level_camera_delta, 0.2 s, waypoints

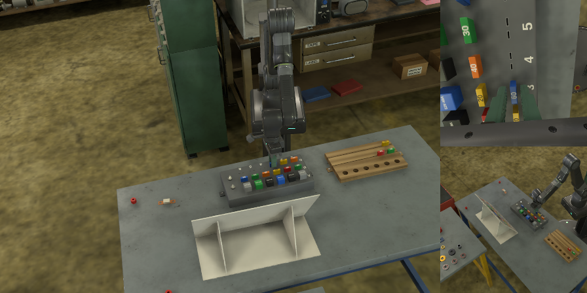R 90 1332 1465, 0 100 0, -22 0 98, 20. Base. Camera 1406, -6 64 76, 100 9 0

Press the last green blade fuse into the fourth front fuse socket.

R514472502499499500500 B500500500
